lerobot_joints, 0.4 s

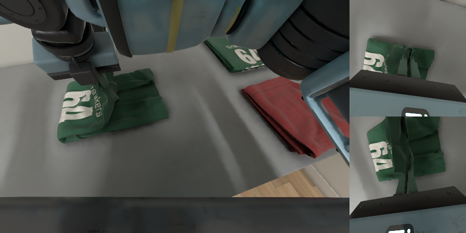R joints 138 -10 -82 84 85 -88 76, 460 175 168, 31 17 -94, 33 -94 -7, 4. L joints 137 32 -89 83 -100 96 -113, 643 221 169, 30 17 -94, 33 -94 -7, 6. Torso joints 303. Base. Head 0 56. Camera 217 0 391, 56 0 -83, 0 -100 0
{"right_j1.pos": 137.9, "right_j2.pos": -9.7, "right_j3.pos": -82.2, "right_j4.pos": 83.5, "right_j5.pos": 84.7, "right_j6.pos": -88.0, "right_j7.pos": 75.6, "right_grip.pos": 4, "left_j1.pos": 137.4, "left_j2.pos": 32.2, "left_j3.pos": -89.1, "left_j4.pos": 83.0, "left_j5.pos": -99.7, "left_j6.pos": 96.1, "left_j7.pos": -112.5, "left_grip.pos": 5, "t1.pos": 302.6, "forward.pos": 0.0, "left.pos": 0.0, "turn_left.pos": 0.0, "pan.pos": 0.1, "tilt.pos": 56.0}

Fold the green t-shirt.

{"right_j1.pos": 135.4, "right_j2.pos": -5.5, "right_j3.pos": -82.4, "right_j4.pos": 88.2, "right_j5.pos": 83.2, "right_j6.pos": -85.6, "right_j7.pos": 77.4, "right_grip.pos": 1, "left_j1.pos": 136.7, "left_j2.pos": 28.8, "left_j3.pos": -90.6, "left_j4.pos": 80.6, "left_j5.pos": -100.9, "left_j6.pos": 96.9, "left_j7.pos": -111.7, "left_grip.pos": 7, "t1.pos": 302.6, "forward.pos": 0.1, "left.pos": -0.2, "turn_left.pos": 0.0, "pan.pos": 0.1, "tilt.pos": 55.9}
